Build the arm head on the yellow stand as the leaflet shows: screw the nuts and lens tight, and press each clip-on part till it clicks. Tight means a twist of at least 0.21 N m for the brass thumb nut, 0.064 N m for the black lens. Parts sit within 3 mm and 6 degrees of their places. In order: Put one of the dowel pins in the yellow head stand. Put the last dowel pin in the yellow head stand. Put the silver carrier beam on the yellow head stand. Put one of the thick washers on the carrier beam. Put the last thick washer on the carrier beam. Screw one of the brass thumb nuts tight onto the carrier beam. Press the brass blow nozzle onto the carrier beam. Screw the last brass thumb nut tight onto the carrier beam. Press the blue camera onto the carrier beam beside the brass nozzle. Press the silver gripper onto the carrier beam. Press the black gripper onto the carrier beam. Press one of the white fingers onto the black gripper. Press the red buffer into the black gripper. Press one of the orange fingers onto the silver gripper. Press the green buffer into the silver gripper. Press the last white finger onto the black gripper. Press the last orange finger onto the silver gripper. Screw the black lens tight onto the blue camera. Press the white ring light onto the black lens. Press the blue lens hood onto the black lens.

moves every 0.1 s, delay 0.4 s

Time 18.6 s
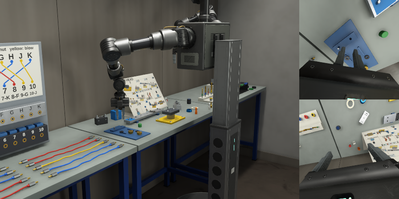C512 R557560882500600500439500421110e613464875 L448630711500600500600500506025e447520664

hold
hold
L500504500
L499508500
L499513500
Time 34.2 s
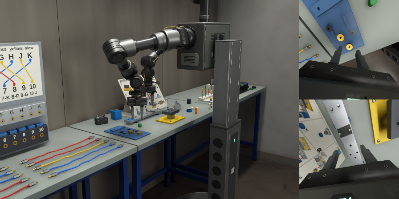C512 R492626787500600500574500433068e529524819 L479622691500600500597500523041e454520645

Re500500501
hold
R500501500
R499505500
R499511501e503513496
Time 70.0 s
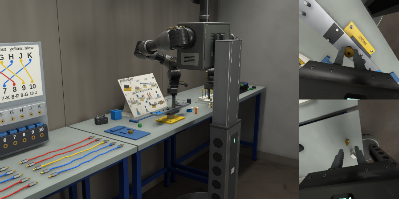C512 R620630850500600500579500439034e661518873 L540624776500600500463500407027e487527764

L500501501500508500500
hold
hold
L500500499500495500500
L500499499500476500500
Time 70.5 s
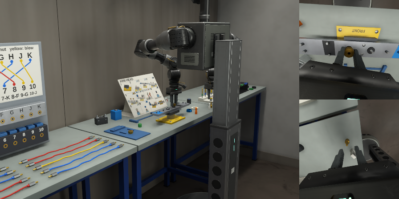C512 R620630850500600500579500439034e661518873 L540624776501600500424500435034e488525765

L500499499500456500500
L499499500500445500500
L500500500500443500500
L500500500500443501500
L500500499500444501500
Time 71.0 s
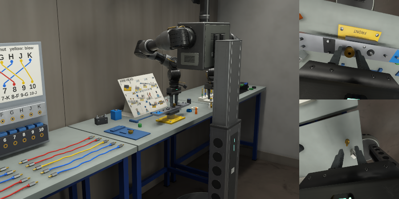C512 R620630850500600500579500439034e661518873 L540624776501600500459500409042e487527764

L500500500500443500500e499504498
L500500500500443500500e500497501
L500500500500443500500
L500500499500443500500e501496502
L500500499500443500500
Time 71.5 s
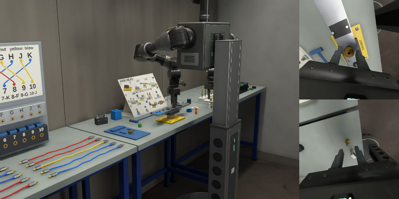C512 R620630850500600500579500439034e661518873 L540624776500600500549500413042e486532762

L500499500500443501500e500502500
L500500500500442500500e502497502
L500500500500443500500
L500500500500444500500e500504498
L500500499500444500500e501498501
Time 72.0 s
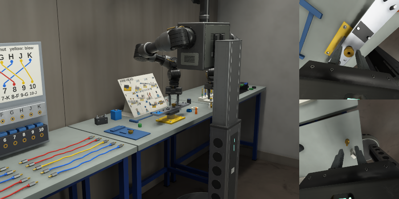C512 R620630850500600500579500439034e661518873 L540624776500600500600500499042e486532762

L500500500500444501500
L500500500500443500500e500503499
L500500499500443500500e500498501
L499500499500443500500e500497501
L500500500500443500500
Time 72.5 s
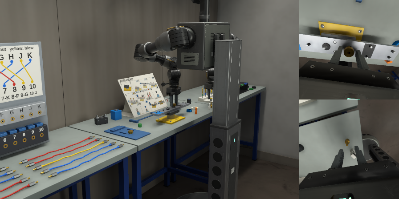C512 R620630850500600500579500439034e661518873 L540624776500600500552500585042e486531762

L500500500500442500500e500500500
L500500500500442500500e501497502
L500499500500443500500
L500500499500443500500e501498501
L500500499500446500460
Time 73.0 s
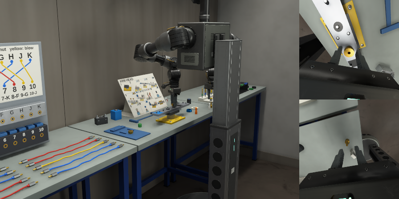C512 R620630850500600500579500439034e661518873 L540624776500600500452500588042e486531762

L500500500500462500460
L500500500500480500460e500503499
L501500500500492500500
hold
hold
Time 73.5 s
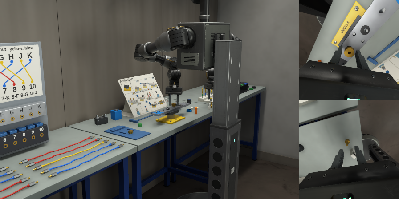C512 R620630850500600500579500439034e661518873 L540624776500600500401500514028e486532762

L501500500500500500500
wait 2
L501500500500523500500
L501500500500546500500e502490505
L501500500500556500500
L501500500500557500500
